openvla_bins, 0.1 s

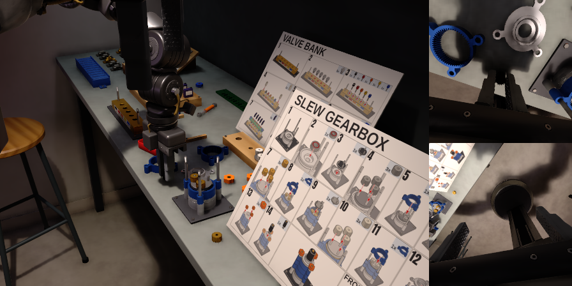R -54 -84 434, 1 89 46, -16 45 -88, 110. L -110 68 1045, 1 89 46, 60 36 -72, 17. Camera 567, -1 -89 -46

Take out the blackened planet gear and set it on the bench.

128 128 128 128 128 128 255 128 131 129 128 128 128 31
